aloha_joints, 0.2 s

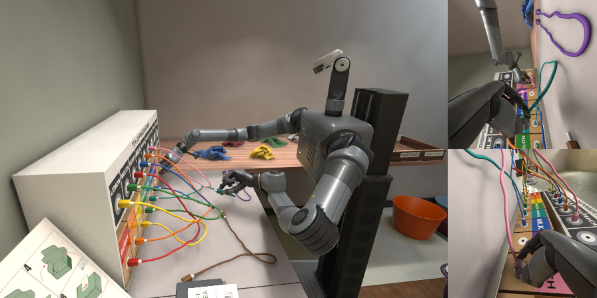R joints 47 45 -36 74 96 -39 -89, 769 -167 73, 71 10 -70, 5 98 19, 2, tips 15 33 123, 24 58 125, 6 45 63, -14 43 57. L joints 45 56 -90 132 -40 -74 43, 473 56 90, 86 27 -44, -43 85 -32, 1, tips 16 -34 123, 25 -59 124, 6 -45 64, -14 -43 56. Torso joints 553. Base. Camera 480 912 567, -1 -94 -33, -100 1 1
[0.783, 0.977, -1.572, 2.310, -0.704, -1.284, 0.758, 0.01, 0.016, -0.034, 0.123, 0.025, -0.059, 0.124, 0.006, -0.045, 0.064, -0.014, -0.043, 0.056, 0.823, 0.794, -0.628, 1.294, 1.680, -0.678, -1.548, 0.02, 0.015, 0.033, 0.123, 0.024, 0.058, 0.125, 0.006, 0.045, 0.063, -0.014, 0.043, 0.057, 0.553, 0.000, 0.000, 0.000]

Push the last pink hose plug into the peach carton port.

[0.784, 0.977, -1.571, 2.306, -0.701, -1.280, 0.760, 0.00, 0.020, -0.050, 0.118, 0.023, -0.043, 0.117, 0.006, -0.045, 0.064, -0.013, -0.043, 0.056, 0.851, 0.761, -0.609, 1.219, 1.719, -0.721, -1.626, 0.01, 0.020, 0.057, 0.114, 0.023, 0.035, 0.114, 0.006, 0.045, 0.064, -0.013, 0.043, 0.057, 0.553, 0.000, 0.000, 0.000]
